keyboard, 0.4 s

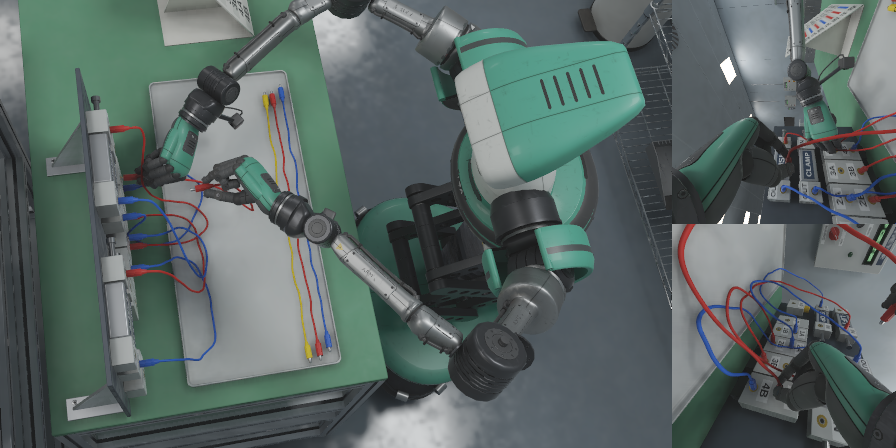R -167 1487 655, -83 53 -20, 19 -7 -98, 0, tips 15 36 125, 16 56 126, 7 44 74, -10 40 66, -22 39 60. L -36 1349 581, -87 50 -1, 21 35 -91, 0, tips 14 -36 125, 16 -58 126, 7 -45 66, -10 -42 58, -22 -41 53. Base. Camera 1592, 12 93 36, 99 -13 0

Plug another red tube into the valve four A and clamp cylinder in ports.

R> a2 r1 s1 thumb 1 13 -5 index 3 -13 -5 middle 0 0 -3 ring 0 0 -2 little 1 0 -3
